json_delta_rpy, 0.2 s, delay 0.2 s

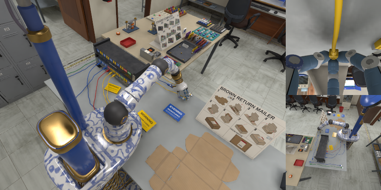R 667 -114 37, 6 -64 -76, 89 -31 33, 6, tips 0 -14 145, 11 8 145, -5 3 145. Base. Camera -171 -310 944, 51 38 -77, 67 -73 8

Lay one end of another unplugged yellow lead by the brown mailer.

{"arm": {"position": {"x": 0.3, "y": 0.0, "z": 4.1}, "grip": 0.00}}
